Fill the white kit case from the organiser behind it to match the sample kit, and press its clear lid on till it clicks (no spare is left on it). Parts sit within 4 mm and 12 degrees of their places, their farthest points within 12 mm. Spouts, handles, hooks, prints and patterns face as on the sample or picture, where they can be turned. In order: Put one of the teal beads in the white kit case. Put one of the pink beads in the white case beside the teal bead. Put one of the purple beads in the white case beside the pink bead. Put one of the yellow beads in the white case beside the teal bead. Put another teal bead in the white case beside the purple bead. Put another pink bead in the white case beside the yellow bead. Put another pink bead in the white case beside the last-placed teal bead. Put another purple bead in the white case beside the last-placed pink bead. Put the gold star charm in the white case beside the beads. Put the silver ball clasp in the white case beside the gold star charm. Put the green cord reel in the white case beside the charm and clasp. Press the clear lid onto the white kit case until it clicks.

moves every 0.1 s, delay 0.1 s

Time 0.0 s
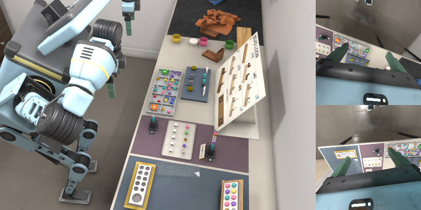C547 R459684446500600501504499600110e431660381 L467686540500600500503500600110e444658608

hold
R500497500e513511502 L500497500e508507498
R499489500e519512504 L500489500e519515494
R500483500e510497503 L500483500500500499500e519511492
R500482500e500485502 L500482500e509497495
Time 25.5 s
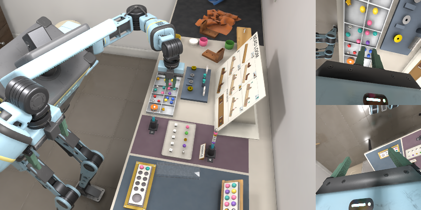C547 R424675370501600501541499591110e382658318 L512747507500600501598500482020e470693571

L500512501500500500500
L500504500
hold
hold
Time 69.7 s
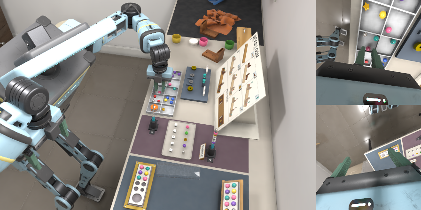C547 R424675370501600501541499591110e381658318 L499752509500600500598500482020e463693577

L500507500
L500510500
L500508500
hold
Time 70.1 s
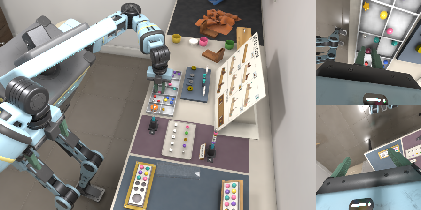C547 R424675370501600501541499591110e381658318 L499755509500600501598500482020e463694577

hold
hold
L500499500500500500490
hold
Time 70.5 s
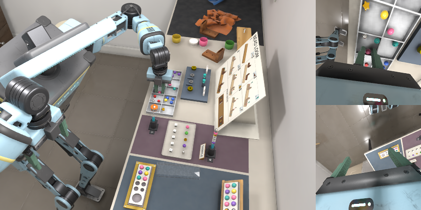C547 R424675370501600501541499591110e381658318 L499756509500600501598500482014e463694576

L500500500
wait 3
L500491500
L500481500
L501470498
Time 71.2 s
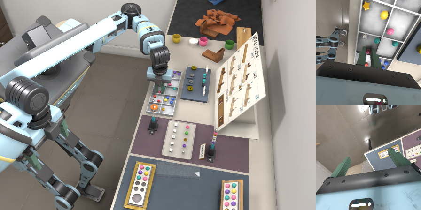C547 R424675370501600501541499591110e381658318 L499754509500600501598500482014e463694577

L502463493
L506459481e521492485
L511460468501501500500
L516470456
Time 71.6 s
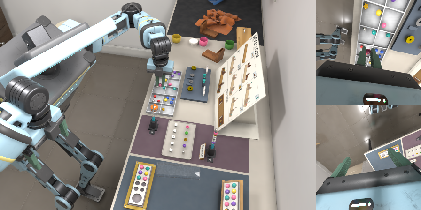C547 R424675370501600501541499591110e381658318 L501736503500600500598500482014e472690570

L518483448500501501500
L517491444499502500500
L516495442
L512498441500501500500e528495448
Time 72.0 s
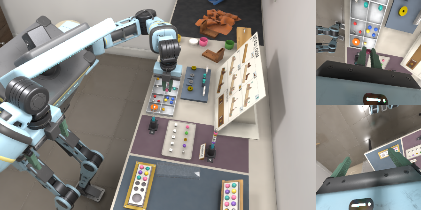C547 R424675370501600501541499591110e381658318 L509729480500600501598500479014e489690549

L507500441500501500500
L501500441
L496501441499501499500
L492500441499502500500
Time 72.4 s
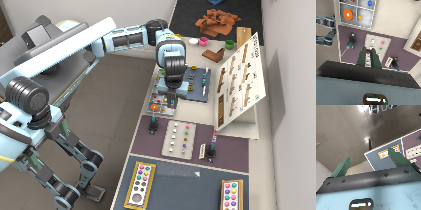C547 R424676370501600501541499591110e381658318 L512729457500600501598501478014e496688531

L488500441e506497445
L484501442500501500500e502495445
L480500444500501499500e498497446
L474500446499502499500e494497450
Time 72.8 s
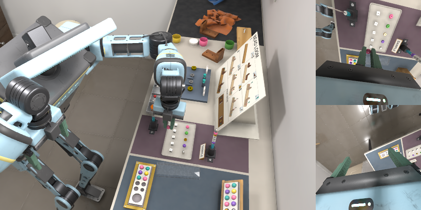C547 R424676370501600501541499591110e382658318 L506729428500600502597501476014e499687500

L469502449e491499452
L466505452499501500500e488500452
L464509454500501500500e485502453
L465515456e483505456
